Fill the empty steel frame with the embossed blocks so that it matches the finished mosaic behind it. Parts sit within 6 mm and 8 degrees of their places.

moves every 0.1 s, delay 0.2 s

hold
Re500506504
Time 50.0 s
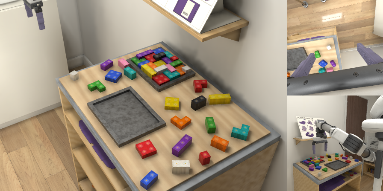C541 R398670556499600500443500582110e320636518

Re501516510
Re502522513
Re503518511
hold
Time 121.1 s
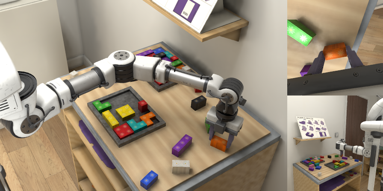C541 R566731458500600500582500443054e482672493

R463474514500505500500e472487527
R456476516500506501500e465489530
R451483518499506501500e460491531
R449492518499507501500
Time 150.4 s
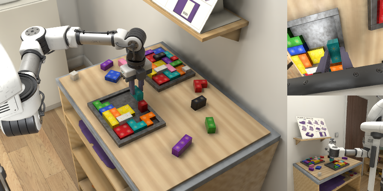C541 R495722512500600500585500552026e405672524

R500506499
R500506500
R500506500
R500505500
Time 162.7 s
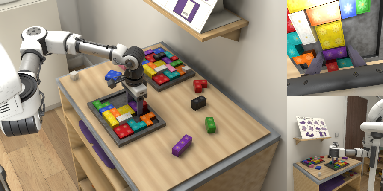C541 R493733502500600501447499585062e405671524

R501483501
R507474504501501499500
R515470509502503497479
R529476517503506495500e516490500
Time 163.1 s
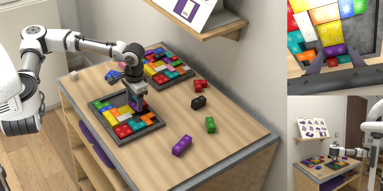C541 R494727503500600501448499585062e406669524

R542487523504509493500e523496501
R548496527505510491500e526503501
R549500528505510490500e524508501
R550502528504510490500e525510500
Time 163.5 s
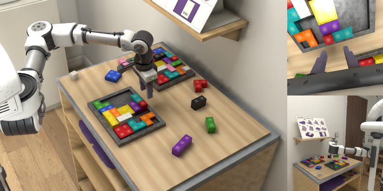C541 R509720512510599506458499591041e415667524

R550503527504510490500e526511499
R549508527504510490500e526513498
R547512526503510490500e525516498
R546514525503510490500e525518496
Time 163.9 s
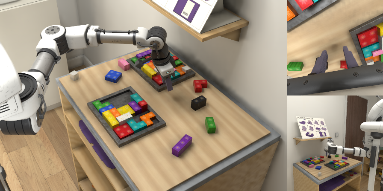C541 R530721523525597508471500596041e426671524

R546512525503509490500e526517496
R546509525502509490500e528516494
R546501525502509490500
R540499521502508491500
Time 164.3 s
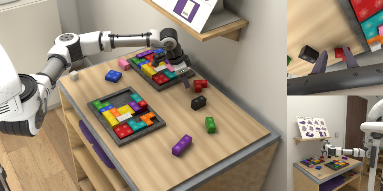C541 R550726533538592506485500599041e438678522

R533498517501507492500
R523502512501505494500
R513505508
R506503504501501498500
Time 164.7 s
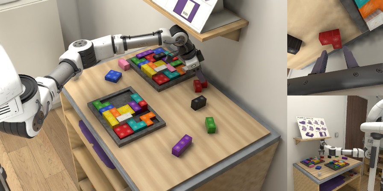C541 R564726540548588502495500600041e448682518

hold
R500501500500500500500
hold
hold
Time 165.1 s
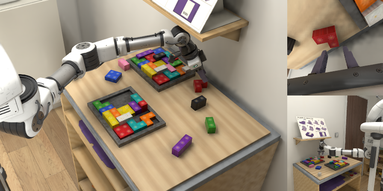C541 R565727541550587502496499600041e449683517

R500506500
R500511500
R500514500
R501512500
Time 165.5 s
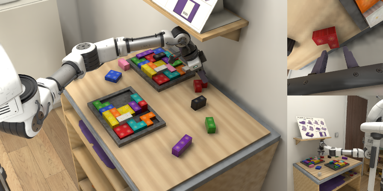C541 R565729541549587502496499600041e449684517

R500510500
R500507500
R500504500
hold
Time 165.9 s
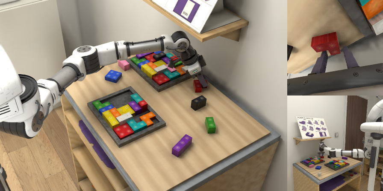C541 R566733541549587502496500600041e449687517

hold
R500500500500500500474
hold
hold
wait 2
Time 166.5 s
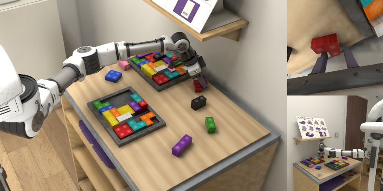C541 R566734541549587502496499600037e449687517

hold
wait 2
R497493499
R493486498500499500500
R483482495500497500500
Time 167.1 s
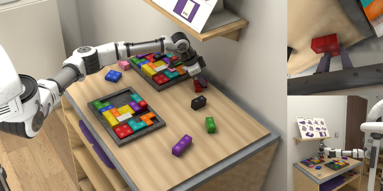C541 R566734541549587502496500600026e449687517

R473482492500495500500e470488512
R463484489500494500500e457490513
R456486486499493500500e454490512
R452488484499492500500
